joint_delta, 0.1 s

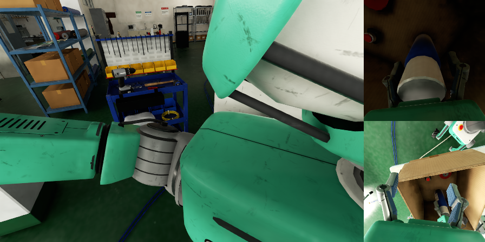R joints 121 42 81 108 115 94 -139, 446 -218 293, 0 0 -100, -40 91 0, 95. L joints 122 -14 24 63 -15 -59 32, 600 29 130, 0 0 -100, 0 100 0, 86. Torso joints 245. Base. Camera 190 -132 555, -71 -42 -56, -49 87 -3

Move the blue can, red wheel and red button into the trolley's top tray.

R500499500499500500500500 L499500500498500499499461 B500500500
